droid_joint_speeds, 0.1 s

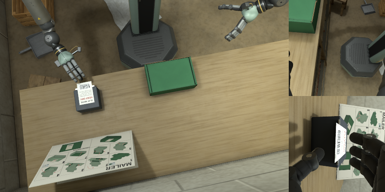R joints 8 82 -77 92 49 19 74, 469 -459 946, 87 41 -26, 24 11 96, 40, tips 0 -29 145, 23 28 146, 0 28 146, -23 28 147. L joints 83 91 -100 116 -53 39 119, 372 298 1065, -2 -77 -64, -100 1 1, 126, tips 0 84 140, 23 -80 143, 0 -81 143, -23 -80 143. Torso joints 857. Base. Camera 838 -192 2009, -19 4 -98, 19 98 0

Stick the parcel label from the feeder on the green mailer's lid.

[0.11, -0.12, 0.06, -0.08, -0.18, -0.02, -0.04, 0.68, 0.000, 0.000, 0.000, 0.000, 0.000, 0.000, 0.000, 0.000, 0.000, 0.000, 0.000, 0.000, 0.00, -0.01, 0.00, 0.00, 0.00, 0.00, 0.00, 0.01, 0.000, -0.037, 0.003, 0.000, 0.037, 0.011, 0.000, 0.036, 0.001, 0.000, 0.034, 0.011, 0.000, 0.000, 0.000, 0.00]
